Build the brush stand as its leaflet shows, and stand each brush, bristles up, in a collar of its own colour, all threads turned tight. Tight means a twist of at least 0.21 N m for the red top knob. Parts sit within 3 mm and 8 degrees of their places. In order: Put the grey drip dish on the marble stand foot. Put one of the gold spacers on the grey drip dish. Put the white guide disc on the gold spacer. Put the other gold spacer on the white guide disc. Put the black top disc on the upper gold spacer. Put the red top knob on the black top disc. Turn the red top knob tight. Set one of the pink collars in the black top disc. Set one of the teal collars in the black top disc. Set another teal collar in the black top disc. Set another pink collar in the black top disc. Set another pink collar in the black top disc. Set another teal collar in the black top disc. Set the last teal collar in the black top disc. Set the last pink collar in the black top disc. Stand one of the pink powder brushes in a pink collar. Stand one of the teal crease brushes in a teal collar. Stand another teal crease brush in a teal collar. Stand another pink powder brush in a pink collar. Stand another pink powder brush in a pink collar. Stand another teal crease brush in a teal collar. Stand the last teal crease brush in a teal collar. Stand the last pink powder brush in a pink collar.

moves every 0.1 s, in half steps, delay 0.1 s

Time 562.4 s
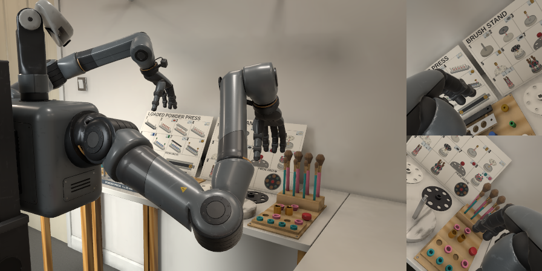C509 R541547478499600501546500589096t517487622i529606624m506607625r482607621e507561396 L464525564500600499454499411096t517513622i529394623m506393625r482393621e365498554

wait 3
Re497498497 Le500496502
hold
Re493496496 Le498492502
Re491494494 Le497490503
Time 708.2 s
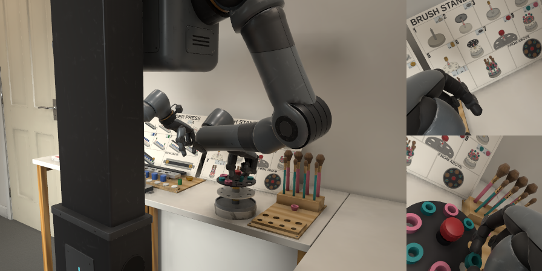C509 R530576516503600504582495557007t517529607i525560609m506545565r487542558e548518417 L487567562521596483447497415020t517479623i526429624m506456575r487460567e385474550

hold
R498508500495500503500
R498516500491500504500
R500518500
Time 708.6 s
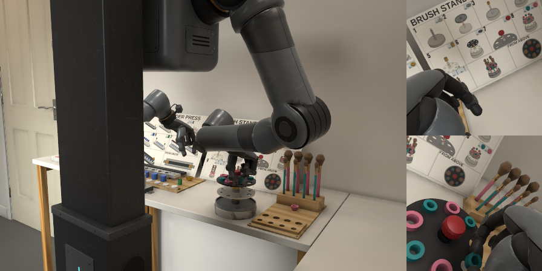C509 R530577515502600503582497557007t517529607i525560609m506545565r487542558e548518418 L487567562521596483447497415020t517479623i526429624m506456575r487460567e385474550

R500516500498500502500
hold
R500502500
hold
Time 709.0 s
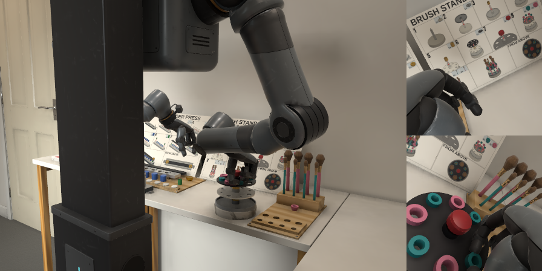C509 R530580515501600500582500557007t517529607i525560609m506545565r487542558e547519419 L487567562521596483447497415020t517479623i526429624m506456575r487460567e385474550

hold
R500502500t500502499i500498499
Rt500501500i500499500
Rt500499500i500501500
Rt500498500i500501500
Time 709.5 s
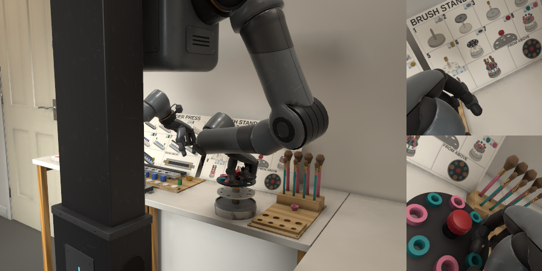C509 R530581516501600500582500557007t517529608i525560609m506545565r487542558e547519419 L487567562521596483447497415020t517479623i526429624m506456575r487460567e385474550

R500502500t500498500i500502500
R500500500t500497500i500503500
R500486500t501496500i501507500m500500502r500500501
R504474501500502500500t501498500i501505500m500499504r500499503
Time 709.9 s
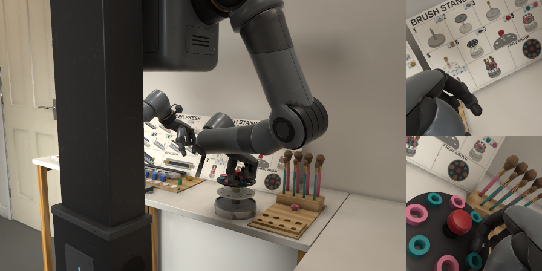C509 R530580515501600500582500557011t517526608i525563609m506545565r487542558e547519419 L487567562521596483447497415020t517479623i526429624m506456575r487460567e385474550

R518472504502510500500t501496500i501506500m500499506r500499505
R537478510504518501500t500498500m500499506r500499505
R559494519506532499500m500500505r500499505e501500515
R580510525508542500500m500500504
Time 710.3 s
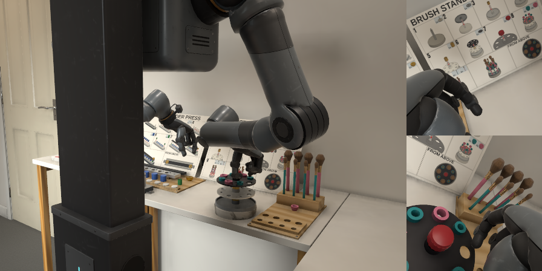C509 R536575517500600502587499549018t518522607i526570609m506544571r487541564e547519418 L487567562521596483447497415020t517479623i526429624m506456575r487460567e385474550

R588518527508546500500
R589520525508548500500r500500501
R585522524510548500500
R581526523511546498500e492504545
